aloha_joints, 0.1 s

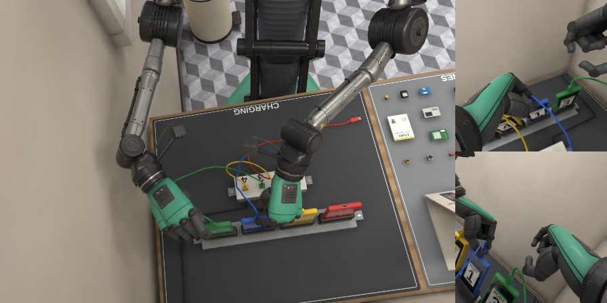R joints 36 12 -6 63 76 -51 -56, 661 -128 251, 36 52 -78, 65 46 61, 13, tips 18 27 107, 17 66 108, 6 43 74, -10 40 66, -22 39 59. L joints 41 9 -46 73 14 -54 66, 615 -25 182, 15 -44 -89, -97 -22 -6, 0, tips 17 -38 124, 17 -54 126, 6 -45 62, -10 -43 56, -22 -41 51. Torso joints 391. Base. Camera 771 2 1021, -34 -13 -93, -10 99 -10
[0.722, 0.165, -0.807, 1.276, 0.239, -0.938, 1.159, 0.00, 0.017, -0.038, 0.124, 0.017, -0.054, 0.126, 0.006, -0.045, 0.062, -0.010, -0.043, 0.056, -0.022, -0.041, 0.051, 0.633, 0.206, -0.097, 1.106, 1.330, -0.885, -0.976, 0.13, 0.018, 0.027, 0.107, 0.017, 0.066, 0.108, 0.006, 0.043, 0.074, -0.010, 0.040, 0.066, -0.022, 0.039, 0.059, 0.391, 0.000, 0.000, 0.000]

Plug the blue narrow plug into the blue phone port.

[0.726, 0.163, -0.806, 1.281, 0.240, -0.952, 1.158, 0.00, 0.019, -0.063, 0.113, 0.021, -0.028, 0.113, 0.006, -0.045, 0.062, -0.010, -0.043, 0.056, -0.021, -0.041, 0.051, 0.631, 0.207, -0.098, 1.110, 1.329, -0.885, -0.974, 0.13, 0.018, 0.027, 0.107, 0.017, 0.066, 0.108, 0.006, 0.043, 0.074, -0.010, 0.040, 0.066, -0.021, 0.040, 0.058, 0.391, 0.000, 0.000, 0.000]
